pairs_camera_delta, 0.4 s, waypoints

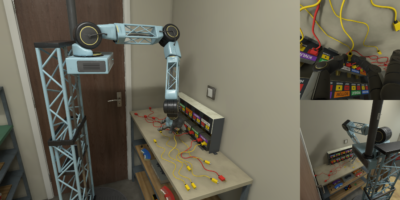R 190 217 1285, 23 64 73, -89 -17 43, 7, tips 0 -18 175, 30 123 159, 0 12 177, -30 126 155. Base. Camera 737, 2 -94 -34

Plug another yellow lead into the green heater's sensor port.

position x=+51 y=+16 z=+5 rotation rx=-5.7 ry=+24.0 rz=+13.4 grip=-7 thumb thumb_x=+0 thumb_y=+20 thumb_z=-9 index index_x=+0 index_y=+4 index_z=-3 middle middle_x=+0 middle_y=-34 middle_z=-20 ring ring_x=+0 ring_y=+0 ring_z=+0 | base forward=+0 left=+0 turn_left=+0.0
